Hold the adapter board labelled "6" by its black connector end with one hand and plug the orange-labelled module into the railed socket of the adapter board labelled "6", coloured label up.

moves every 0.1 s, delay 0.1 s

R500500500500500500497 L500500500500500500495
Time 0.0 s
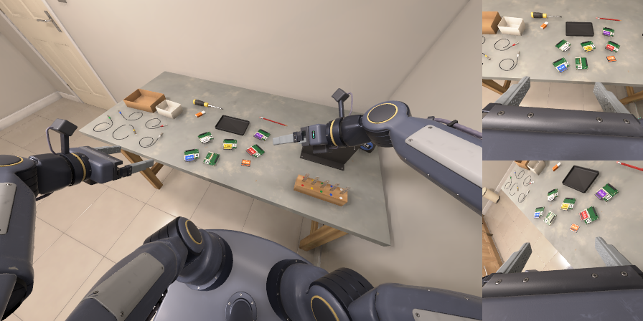C554 R537591336441567545580542543110e584534234 L424593322527563573592504462110e463539226

R499502500500501501500 L502501501500502500500
R498505500500502502494 L505502503500506501491
R495510500500503502500 L508505507501511502500
R493515501499504503500 L511507510501516503489
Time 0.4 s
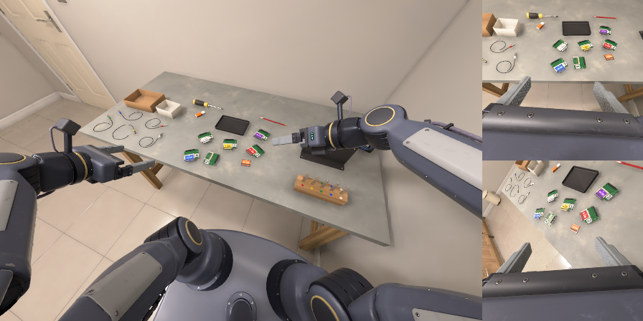C554 R536594336441566547581543540104e584534235 L426594324533563570588505454101e459539228

R492516502499504504500 L513508511501518503500
R493517502499505504495 L514509510501518503495
R493516502500506504500 L514508510500518503500
R493515502500506504497 L513508510500518503496
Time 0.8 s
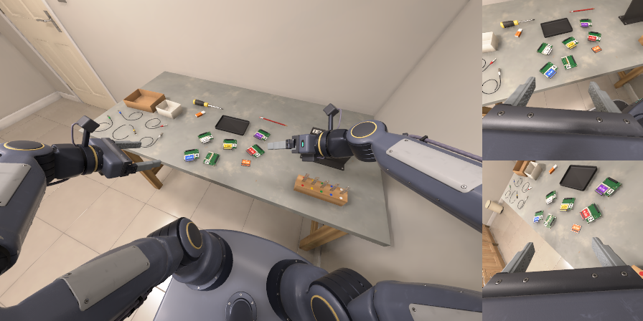C554 R533601337441563549580548534099e583534237 L432598328546564561574509434092e451537232

R493515502499505503500 L512508509501518503500
R492515503499506503497 L513508509501518503495
R492515504499506503500 L513508509501518503500
R492515504499506502497 L513508508501518503496
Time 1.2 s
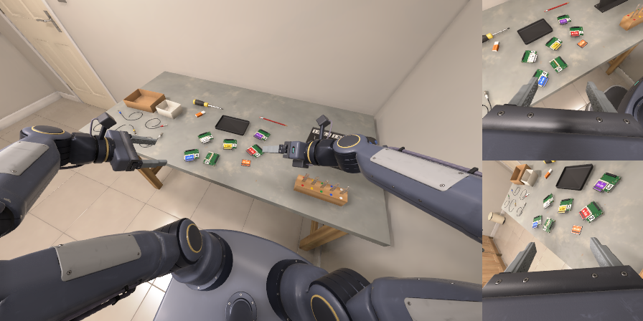C554 R529608338442561554581553526093e582533242 L438602333560566545550514414083e440535243

R492514504499507501500 L512508508500518503500
R492513504499507500497 L511507508500517503495
R492513504499507500500 L511507508501518503500
R492513504499507500497 L512508508501518503496
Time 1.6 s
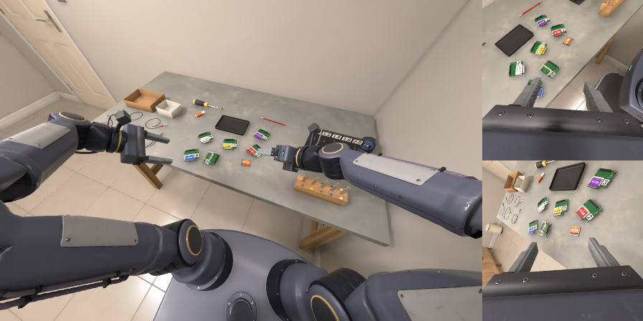C554 R526615340448562559582554516087e580533247 L443606337566569528524516404074e435534255

R493513504498506500500 L512508508500518503500
R493512505498506499500 L511507508500518503495
R493512505499507499500 L511507507501518503500
R493512504499506499495 L510507507501518503496
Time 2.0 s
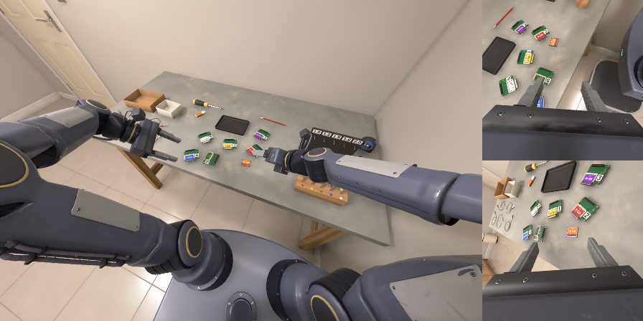C554 R522620343454564562584554506084e579534253 L448609340568572509496517402065e433534268

R494513504498506498500 L511507507501518503500
R492512506498506497497 L511507507500518503495
R492511505499506497500e494503519 L510507507500518502500
R493511505499505496497e493504518 L510508508500518502496
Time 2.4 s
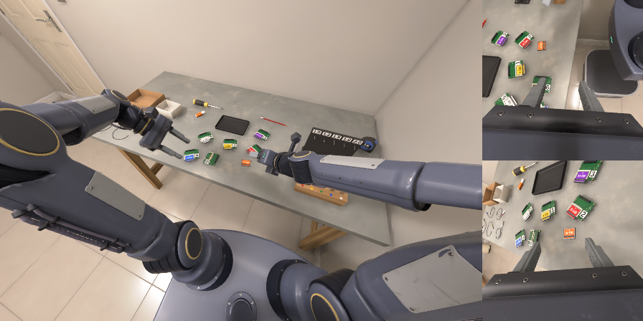C554 R519626345463567564586551497076e577535262 L452613344565575491468517407056e432535281

R494511505498505496500 L510508508501518503500
R493510505498504495497 L510508507501518503495
R493509505499504495500 L510508507501518503500
R494510505498503495497 L510508508501518503496
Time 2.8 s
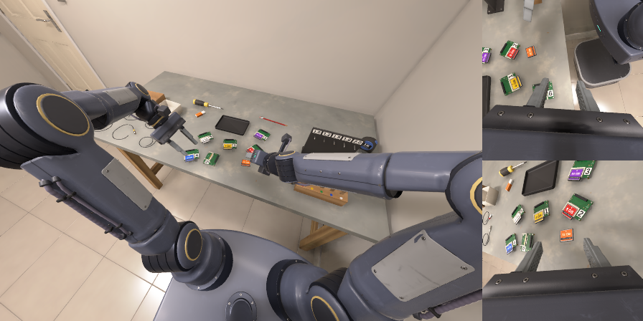C554 R516631348472571565589544490070e571536268 L457617348557578474442516420047e433538292

R495509505498503494500 L510508508500517503500
R495508504498502494497 L509509508500518503495
R495508504499502494500 L509509508501518503500
R495507504499502494500 L510509508501518503496
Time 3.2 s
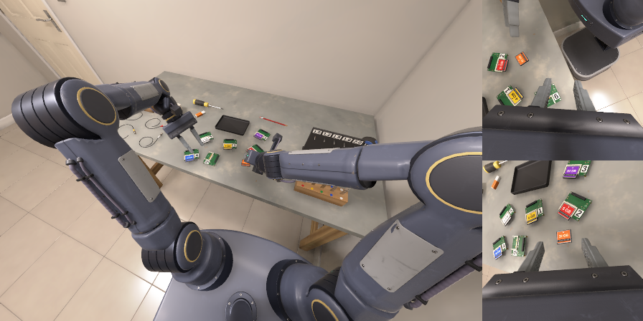C554 R513635350481575563592535485064e564537273 L461621352544580460422513439038e436542303

R495507504498501493500 L509510509501518502500
R496507503498500493495 L509510509501518502495
R496506503499500494500 L509511509501518503500
R496505504499501494497 L510512509500518503496
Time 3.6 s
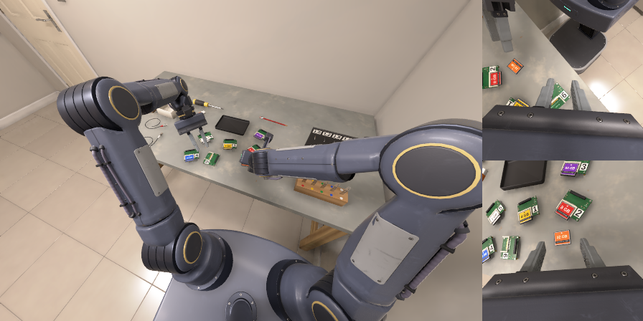C554 R511639353490578562595526484059e560539278 L464626356529582451408510463029e441547313

R497506503498501493500 L510512509500518503500
R497506503498500493497 L509513510501518503495
R497505503499499494500 L510514510501518503500
R497505503499499494500 L510515510501518503500
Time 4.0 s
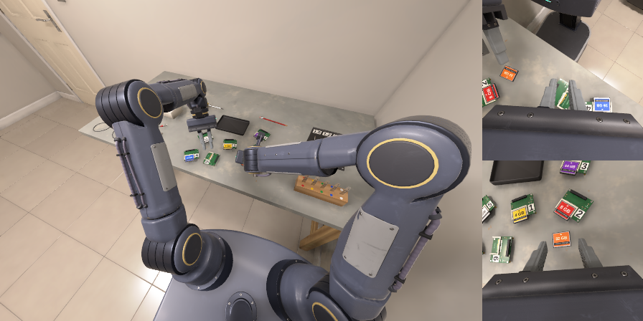C554 R510641354497580560597516483053e556541281 L468631361513583446401507486020e446551320

R497505503499500493500 L510516510501518503500
R497505503499500493500 L510517511501518503500
R497505503499499494500 L509517510501517502500
R498504502499500495500 L508516508501515502500
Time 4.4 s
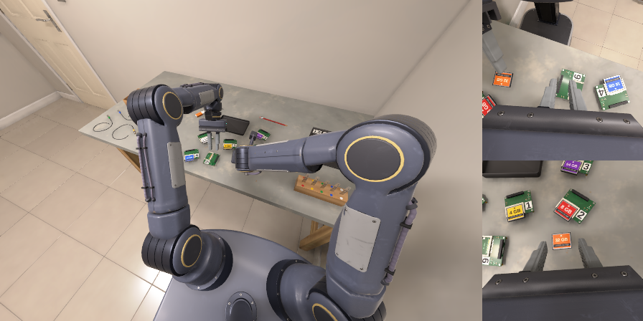C554 R508644356505581558598506483053e551544285 L472639366494584445401502514020e453557328

R498503501499500496500 L506513506501512502500
R499502501500500497500 L505509504501508501500
L503504502500504500500
R500500499 L501501500500502500500
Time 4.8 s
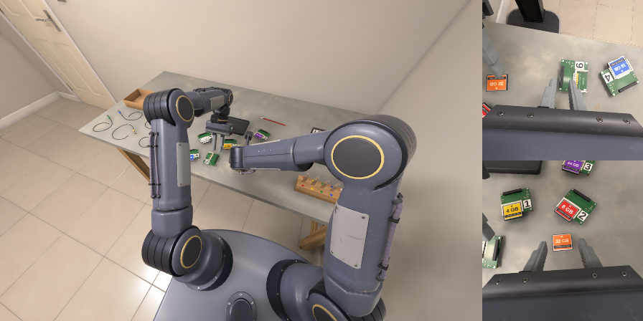C554 R507646357510581557599500483053e548546287 L474644369484584448404501529020e458562332

hold
L501499499
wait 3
R501499498 L500499498
hold
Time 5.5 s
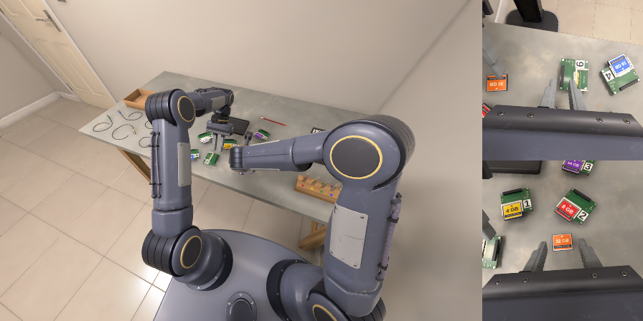C554 R507646357510581557599500483053e548546287 L474644369484584448405501530020e459562332

hold
L501499498
R500505501 L500504495
R500511503500499500500 L499508492
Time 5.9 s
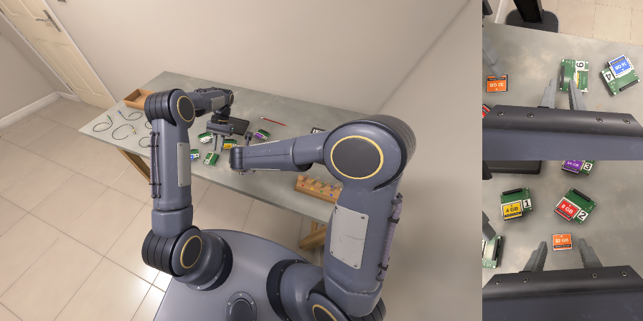C554 R507646357510581557599500483053e547546288 L474645368484584448405501530020e458562332

R500512503 L498510492
R500511502 L498510493501499501500
R500509501500500500500 L499508495
R501507499 L500507498
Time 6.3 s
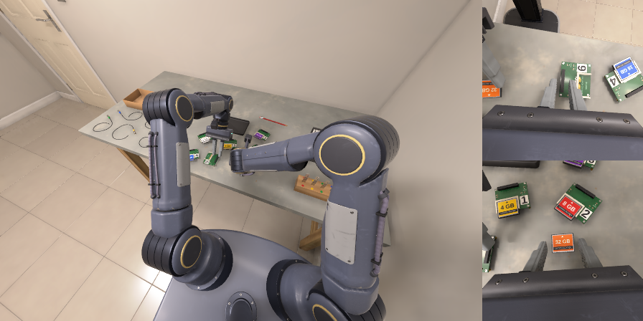C554 R507651358509581557599500484053e546548290 L473649365484584448404500529020e458562332

R501506499 L500505499
R500504499 L500503499
L501502498
hold
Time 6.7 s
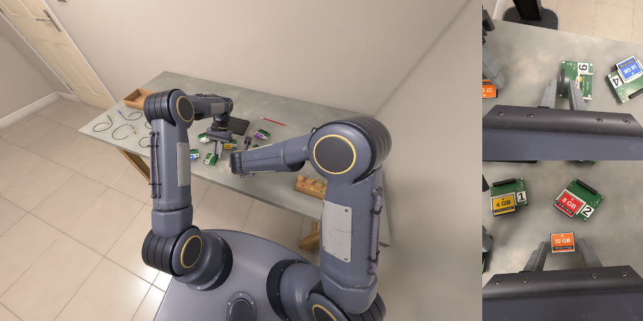C554 R507654358509581557599500484053e544549291 L473652365484584448404499529020e458562332

L501499499
R501499499500500500460 L500499499500500500480
R501499499500500500460 L500499499
R501499499500500500460
hold
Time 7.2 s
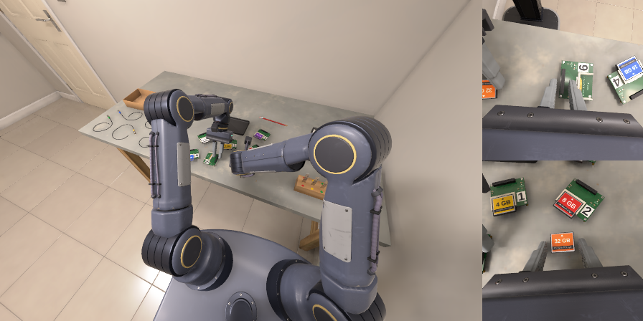C554 R507654358509582557599500484051e544549291 L473652365484584448404500529016e458562332

R500500499500500500460
R500500499500500500490
R500500499500500500490
R500499499500500500490
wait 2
R501500499
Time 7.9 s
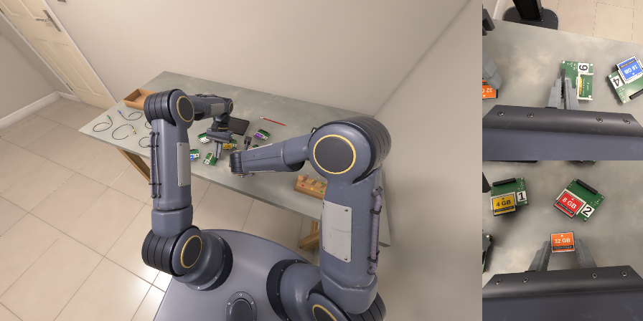C554 R507654358509582557599500484042e544549291 L473652365484584448404500529005e458562332

hold
hold
R501496499 L500496500500496500500
R501491499 L500494501500491500500
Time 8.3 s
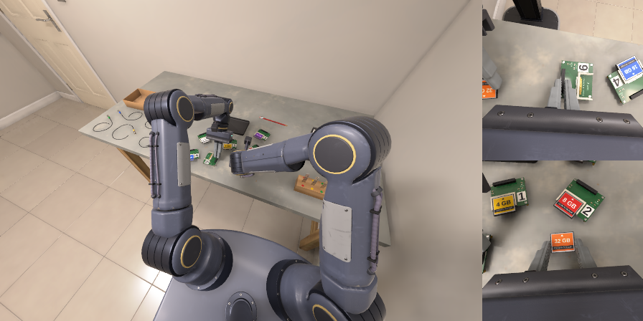C554 R507653358509582557599500484042e545549291 L473651365485584448404500527005e458562332

R499485499 L500495502500486500500
R497484498 L499498503500483500500
R491486496500499500500 L499499503500482500500
R485490495 L499499503500482500500
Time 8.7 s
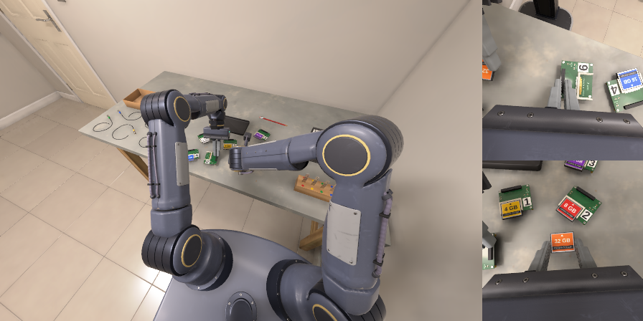C554 R505647358509582557599500485042e546547289 L473650367498584445400499503005e455563332

R482495494500499500500 L498498503500481500500
R481499494500498500500 L498499503500481500500
R480500494 L498499502500481500500
R480499494500498500500 L498499502500482500500
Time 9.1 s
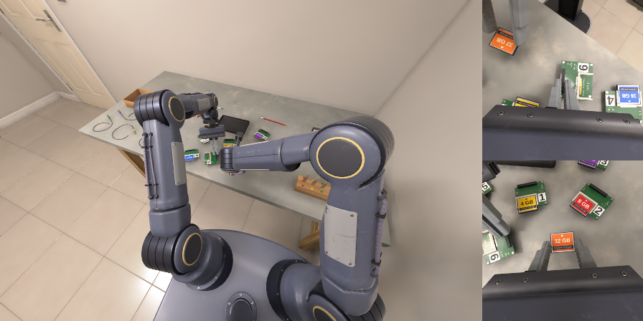C554 R497646355508582557599500487042e542548289 L472650368513584447403499475005e451563332

R481499494 L497499502501482500500
R481500493500498500500 L498499502501481500500
R480500493 L498499501500481500500
R481499494501499500500 L497499501500482500500
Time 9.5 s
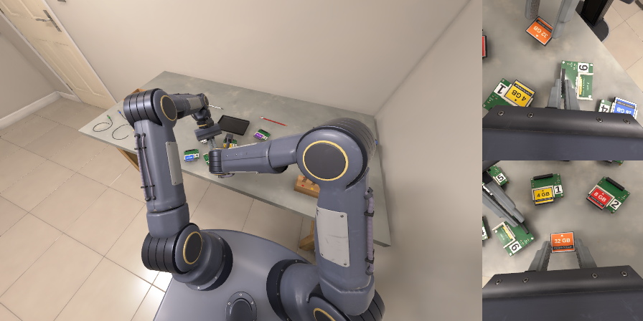C554 R489646353507582557599499489042e539549289 L471650370526584452412500452005e448561330

R480499494501498501500 L497499501500482500500
R481500494 L497499501500482500500
R482499494500498500500 L497499501500482500500
R481499494 L496499500500482500500
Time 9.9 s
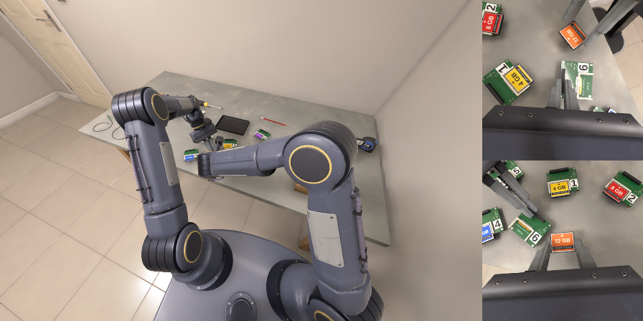C554 R480646351505582558600500491042e533551289 L469650371538584461429499429005e444559327

R481500494500499500500 L496498500501482500500
R480499493500498500500 L496499500501481500500
R481499493 L496499499500481500500
R481500494500498501500 L496499499500482500500
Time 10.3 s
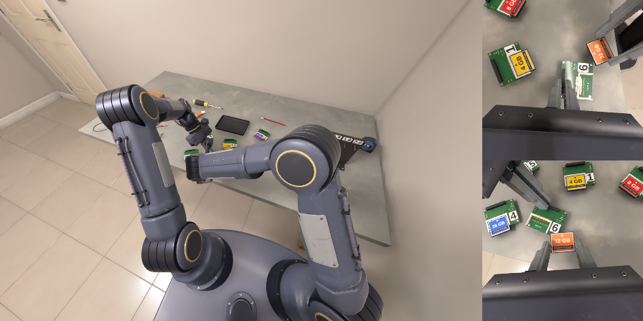C554 R470646348504582557600499494042e527553289 L467650371548584475455500411005e440554322

R482502495 L497499499500482500500
R486504496500499500500 L497498498500482500500
R492506499 L496499498500482500500
R496508501 L496500498500483500500
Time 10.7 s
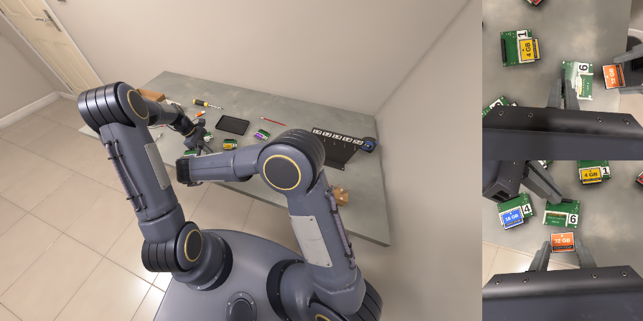C554 R464648347503582557600500495042e524556289 L466650371553584488478499402005e439551318

R499508503 L497502498500487500500
R501506503 L499504499500492500500
R501503504 L500502499500496500500
R501500503 L500500499
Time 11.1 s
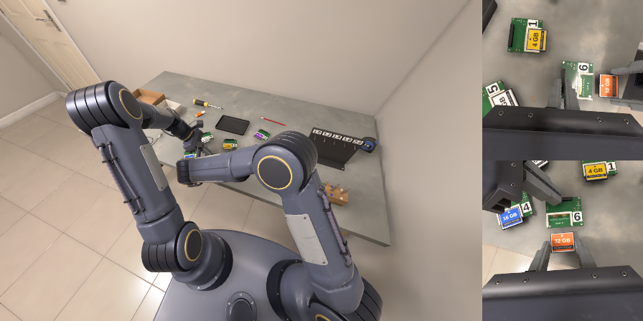C554 R464651349503582557600500496042e522558291 L465652371555584497496499400005e437549315

R501499501
hold
hold
R499499500501499500500
R497499501e495501498
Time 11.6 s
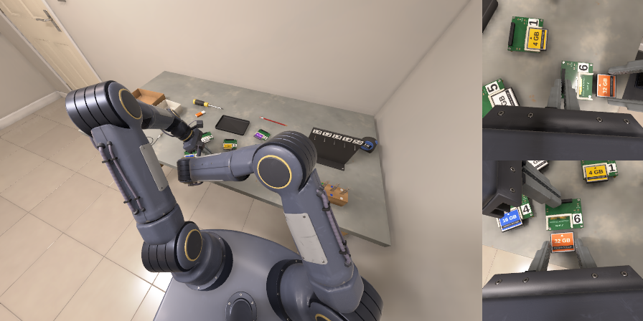C554 R464651350503582557600500496042e522559291 L464652371555584497496499400005e437549315

R498500502
R500500502
R502499503
R501499504
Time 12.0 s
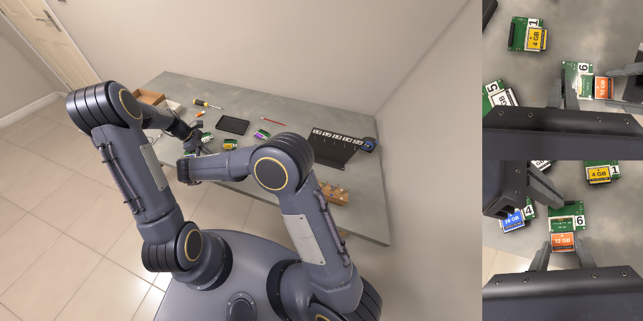C554 R463652351502581558600500496042e521559291 L464652371555584497496499400005e437549315

R501499504
R501499504
hold
R500499500
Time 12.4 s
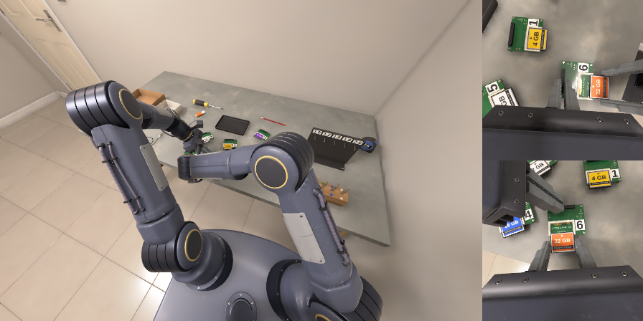C554 R463652353502581558600500496042e521560292 L464652371555584497496499400005e437549315

hold
hold
R501499503500501500500
R501499506
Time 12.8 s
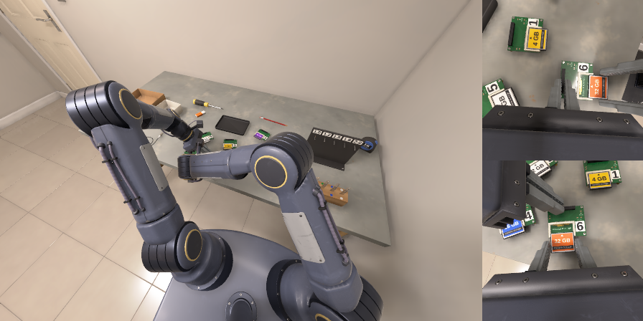C554 R463652353503581558600500496042e521560292 L464652371554584497496499400005e437549315

R501499506
R501499505500500500510
R501499503500500500506
hold
